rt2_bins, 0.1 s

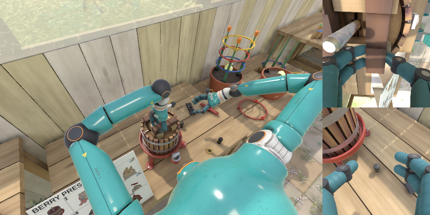R 453 -305 224, 50 58 -64, 76 -65 1, 57, tips 0 -38 145, 12 37 147, -12 36 146. L 406 -20 302, 2 7 -100, -100 0 -2, 25, tips 0 20 145, 12 -21 146, -12 -21 146. Base. Camera 58 182 905, 55 -35 -75, -55 -84 -1

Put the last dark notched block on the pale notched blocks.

0 128 128 128 128 128 128 138 128 128 128 128 128 128 128 128 128 128 128 128 127 128 128 235 128 128 128 128 128 128 128 128 128 128 128 128
